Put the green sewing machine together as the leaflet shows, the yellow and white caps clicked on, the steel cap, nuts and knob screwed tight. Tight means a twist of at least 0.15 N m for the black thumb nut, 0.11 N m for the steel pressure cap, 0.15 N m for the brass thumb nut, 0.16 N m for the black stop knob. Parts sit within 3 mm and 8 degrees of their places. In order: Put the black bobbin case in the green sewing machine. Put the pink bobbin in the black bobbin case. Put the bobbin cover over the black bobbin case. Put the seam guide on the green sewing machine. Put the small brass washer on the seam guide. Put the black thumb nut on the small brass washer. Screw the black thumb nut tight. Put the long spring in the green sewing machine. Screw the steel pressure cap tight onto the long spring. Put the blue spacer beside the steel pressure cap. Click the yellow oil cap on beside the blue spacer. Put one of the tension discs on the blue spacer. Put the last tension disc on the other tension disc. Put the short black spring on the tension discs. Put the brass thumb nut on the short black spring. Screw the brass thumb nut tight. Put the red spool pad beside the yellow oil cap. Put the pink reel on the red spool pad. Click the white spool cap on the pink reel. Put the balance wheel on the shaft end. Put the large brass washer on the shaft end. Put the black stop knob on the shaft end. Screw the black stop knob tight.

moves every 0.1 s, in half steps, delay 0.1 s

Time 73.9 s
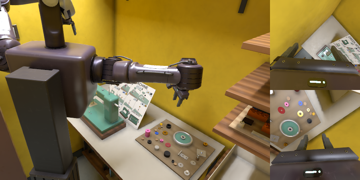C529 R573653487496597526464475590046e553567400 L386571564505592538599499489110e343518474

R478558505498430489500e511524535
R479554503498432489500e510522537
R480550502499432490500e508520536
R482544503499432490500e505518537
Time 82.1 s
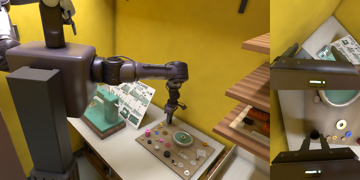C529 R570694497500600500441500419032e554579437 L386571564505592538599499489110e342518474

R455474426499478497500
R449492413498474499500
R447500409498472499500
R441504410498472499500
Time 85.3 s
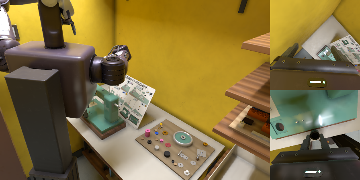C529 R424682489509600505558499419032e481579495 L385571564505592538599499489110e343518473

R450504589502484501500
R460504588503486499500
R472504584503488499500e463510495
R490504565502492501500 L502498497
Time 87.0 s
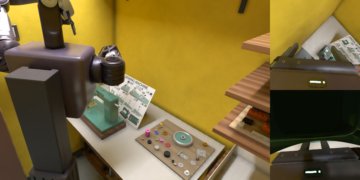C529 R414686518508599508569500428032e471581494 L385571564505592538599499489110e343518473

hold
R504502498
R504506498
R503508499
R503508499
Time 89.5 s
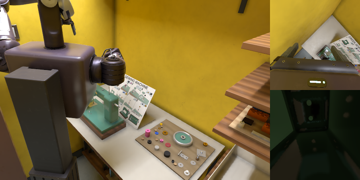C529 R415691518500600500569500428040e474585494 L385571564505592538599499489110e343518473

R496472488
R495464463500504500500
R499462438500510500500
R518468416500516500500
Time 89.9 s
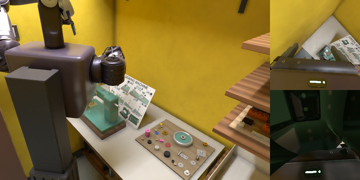C529 R413685512500600500567500426040e476582494 L385571564505592538599499489110e343518473

R535478404500522500500
R543484399499524502500
R546488399499522502500
R550492399500522500500
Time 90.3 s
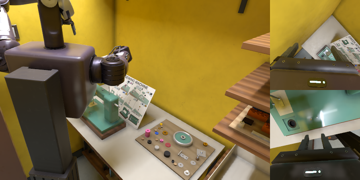C529 R421680492499600500555500416040e487581494 L385571564505592538599499489110e343518473

R551496402500524500500e535500494
R554502404498524499500e528488497
R559508407498522499500
R564516411500522500500
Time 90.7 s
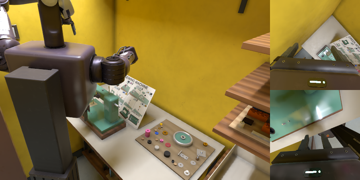C529 R432680471500600500539500408040e495581493 L385571564505592538599499489110e343518473

R568522413500522500500
R572528420500520500500e552540478
R574536429500520500500e563546469
R577542435498520499500e576542459
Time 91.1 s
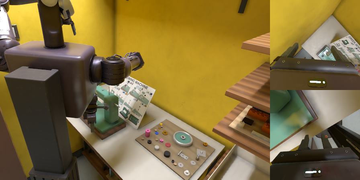C529 R450687451499600500521500402040e508590488 L385571564505592538599499489110e343518473

R582544443500518500500e606544430
R588540452500518500500e632528404
R592534459500520500500e632490394
R590524474500520500500e614458395
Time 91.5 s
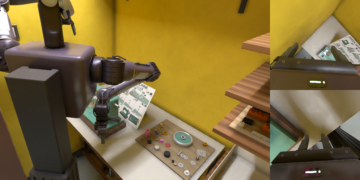C529 R466695441500600500509500400040e526597475 L385571564505592538599499489110e343518473

R585514486500520500500e594446389
R581508492500520500500e587450363
R581504499500520500500e576456337
R585502504500522500500e552460329
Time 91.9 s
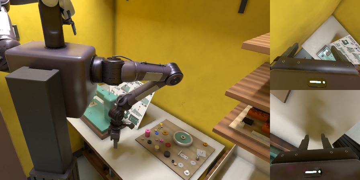C529 R485698439500600500493500400040e549587449 L385571564505592538599499489110e343518474

R592496511502524501500e525460331
R602490515500524500500e506464350
R605484522500524500500e494468390
R603480525501526498500e488466433
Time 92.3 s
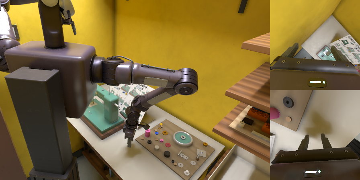C529 R506697442499600500475500403040e556578412 L386571564505592538599499489110e343518474

R603480528499526497500e490474456
R602480534501526498500
R603480532500526500500
R600480529498524499500
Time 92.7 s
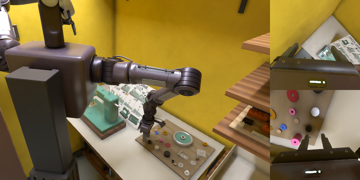C529 R533692450499600500454500411040e553572398 L385571564505592538599499489110e343518474

R593490529501524498500
R585504526501522498500
R559516519500514500500
R528524508500506500500
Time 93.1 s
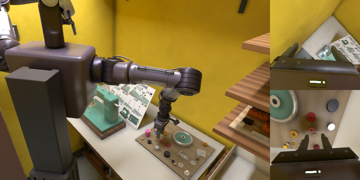C529 R551693455499600500441500419040e553572400 L386571564505592538599499489110e343518474

R509518501
hold
hold
hold
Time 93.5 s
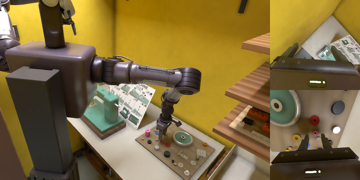C529 R552695456499600500441500420040e554573402 L385571564505592538599499489110e343518474

hold
hold
R497498501
R493498500
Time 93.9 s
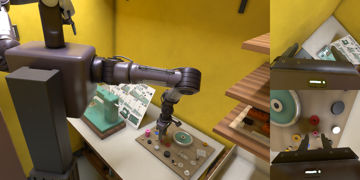C529 R552695456500600500441500419040e554573402 L386571564505592538599499489110e343518474

hold
hold
hold
R498502499
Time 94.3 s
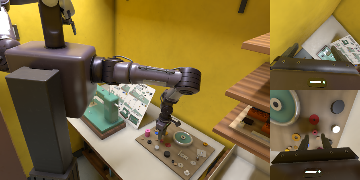C529 R552695456500600500441500419040e554573402 L385571564505592538599499489110e343518474

R498512499
R498522499
R499526497
R499524497
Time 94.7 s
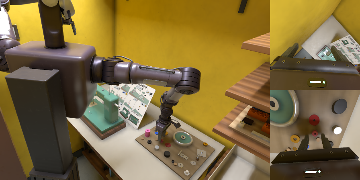C529 R552700456499600500441500419040e555574406 L386571564505592538599499489110e343518474

R499514497
hold
hold
hold
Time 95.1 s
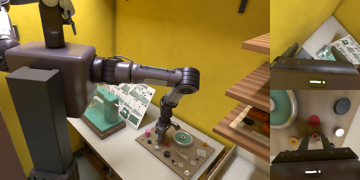C529 R552702456500600500441500419040e555575407 L386571564505592538599499489110e343518474

hold
R498498499500502500460
hold
hold
hold
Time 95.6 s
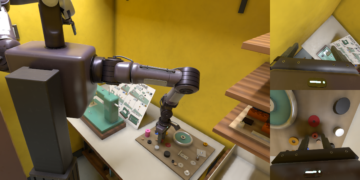C529 R552702456499600500440500420040e555575407 L386571564505592538599499489110e343518474

hold
hold
hold
hold
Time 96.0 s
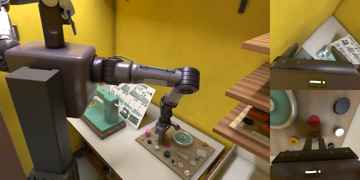C529 R552702456499600500440500420018e555575407 L386571564505592538599499489110e343518474

R498496499
R498482499
R494466498
R483448496499496497500e494494461
R467438493499492497500
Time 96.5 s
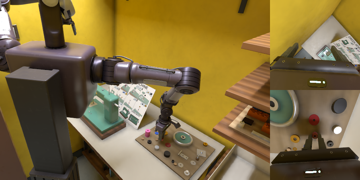C529 R551697456500600500440500420018e555574404 L386571564505592538599499489110e343518474

R437456488498484499500
R411482483497478498500
R398500482498476496500
R393510482499474497500
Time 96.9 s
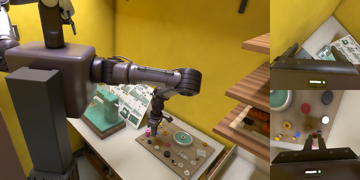C529 R536689453502600499452500412018e553572399 L385571564505592538599499489110e343518474

R390512482498474499500
R391508485498474499500
R393506486499474497500
R390502489499474497500
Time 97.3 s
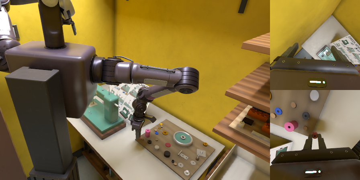C529 R512692450504600499470500405018e555576410 L386571564505592538599499489110e343518474

R391498497499476497500e487552636
R392494502499476497500
R392488509499476497500
R391484511499476497500
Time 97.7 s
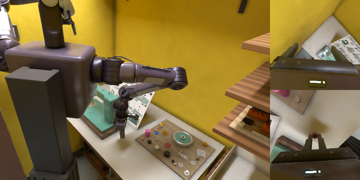C529 R488691450506600499489500401018e553587437 L386571564505592538599499489110e343518474

R393478519499478497500e386550660
R395472528499480497500e364514653
R399466535500482496500e360476638
R405464541499482497500e363444607
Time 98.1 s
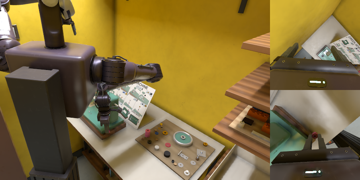C529 R465686455509600500506500400018e529596472 L385571564505592538599499489110e343518474

R408470551501480498500e375424581
R413476558501478498500e383418556
R418484566499476497500e398422537
R420492573501474498500e416448520
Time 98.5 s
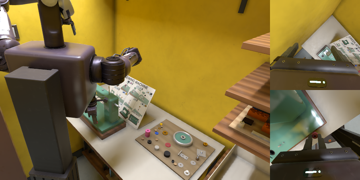C529 R445680468511599502521500402018e500582492 L385571564505592538599499489110e343518473

R424500578501472498500e433476512
R429504581501472498500
R435508584502472497500
R439514584504470498500
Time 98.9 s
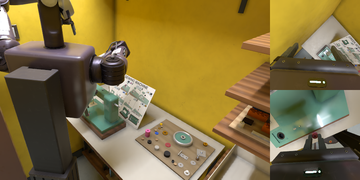C529 R429681486513599505541499409018e483574495 L385571564505592538599499489110e343518473

R442518587503470499500e446514496
R446520589503470499500e447520494
R456520588504472498500e446520492
R468518584504474498500e460530491
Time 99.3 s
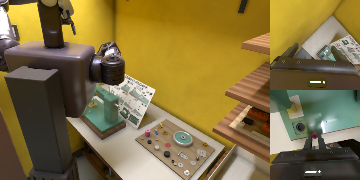C529 R416685506513599509561499421018e470576494 L385571564505592538599499489110e343518473

R489512562503484499500e482526495
R508508536502494501500
R513506518502498501500
R508506503
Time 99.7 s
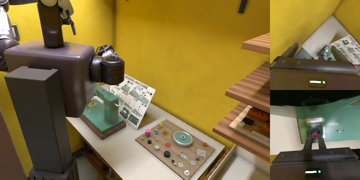C529 R414688518513598512568500427018e465580493 L385571564505592538599499489110e343518473

R502504497
hold
hold
hold
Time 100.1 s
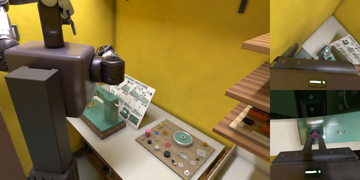C529 R414689518513598512569500427018e465581493 L385571564505592538599499489110e343518473

hold
R504498498
R504498498
R507498497
